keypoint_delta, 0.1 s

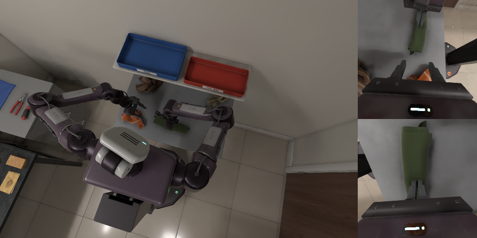R -45 1239 325, 1 100 3, 29 -3 96, 4. L -231 1168 383, 54 82 -17, -29 -1 -96, 60. Base. Camera 2041, 0 96 28, 100 0 0

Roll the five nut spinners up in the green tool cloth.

R502501508498499496500499505 L500500500
